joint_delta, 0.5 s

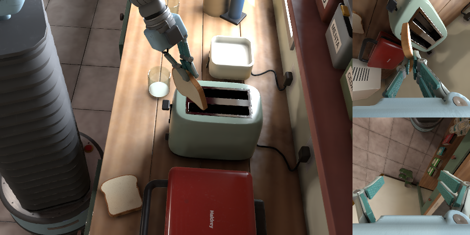R joints 70 0 45 0 -115 0, 553 -212 266, 0 0 -100, 0 100 0, 120. L joints 21 70 123 51 -107 39, 385 472 329, 41 37 -83, -35 91 23, 7. Torso joints 488. Camera 1008 210 1059, -55 21 -81, 30 95 4

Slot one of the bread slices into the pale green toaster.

R500500501500499500500 L564539331532481644501
